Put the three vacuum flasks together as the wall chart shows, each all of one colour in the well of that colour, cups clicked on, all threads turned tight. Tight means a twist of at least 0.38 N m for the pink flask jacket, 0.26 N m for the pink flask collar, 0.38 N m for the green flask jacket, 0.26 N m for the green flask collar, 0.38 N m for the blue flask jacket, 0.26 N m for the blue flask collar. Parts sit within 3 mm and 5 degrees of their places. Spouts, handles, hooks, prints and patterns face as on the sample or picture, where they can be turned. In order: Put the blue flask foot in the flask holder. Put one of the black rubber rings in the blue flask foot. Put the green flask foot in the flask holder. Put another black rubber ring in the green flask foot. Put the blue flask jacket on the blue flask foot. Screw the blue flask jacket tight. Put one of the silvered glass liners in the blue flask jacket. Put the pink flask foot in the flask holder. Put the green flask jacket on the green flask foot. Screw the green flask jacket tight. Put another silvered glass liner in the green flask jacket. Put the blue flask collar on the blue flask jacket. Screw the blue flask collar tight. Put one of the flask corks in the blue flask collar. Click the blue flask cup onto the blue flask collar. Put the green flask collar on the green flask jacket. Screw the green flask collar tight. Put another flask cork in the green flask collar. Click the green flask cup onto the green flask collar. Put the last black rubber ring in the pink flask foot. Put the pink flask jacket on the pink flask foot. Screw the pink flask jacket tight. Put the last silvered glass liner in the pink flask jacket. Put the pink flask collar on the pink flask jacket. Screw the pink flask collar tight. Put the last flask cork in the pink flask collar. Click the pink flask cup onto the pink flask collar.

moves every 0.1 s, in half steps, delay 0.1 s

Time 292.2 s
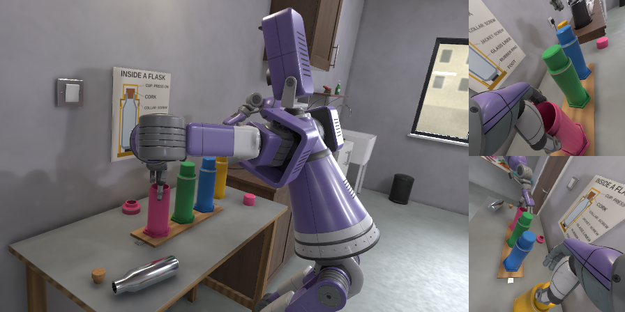C514 R503566591500600500410500456047t515516624i524578625m506578625r490541566e593542608 L447599496501600500515500401065t516493624i523413625m506413625r490457555e466531403

hold
Lt491473496i501513499
hold
L502498500500506500500
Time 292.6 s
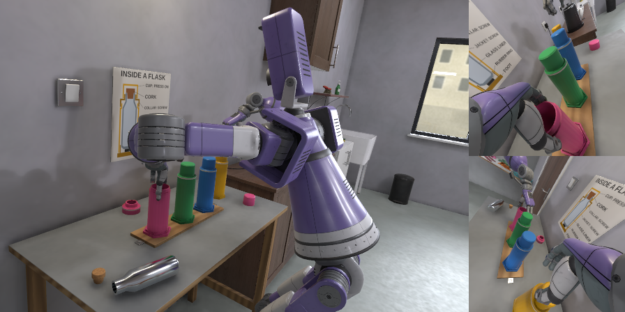C514 R503566590500600500410500456047t515516624i524578625m506578625r490541566e593542608 L447599496501600500511500401065t516493624i524414625m506414625r490457555e465531403

L502498500500514500500
L502500500502522500500
L502498500502518500500t490473496i500513500
hold
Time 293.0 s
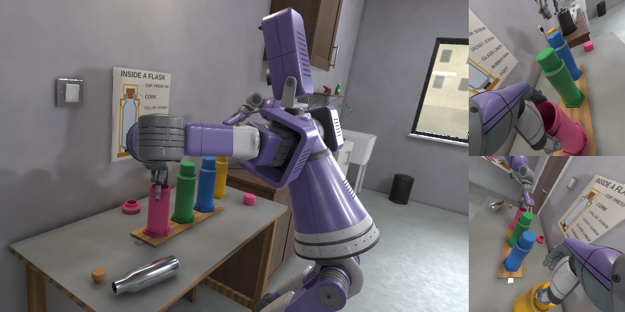C514 R503566591500600500410500456047t515516624i524578625m506578625r490541566e593542608 L447599496500600501502501400065t516493624i524413625m506413625r490457555e465531403

hold
L502500500500516500500
L502500500500526500500
L502498502500522500500
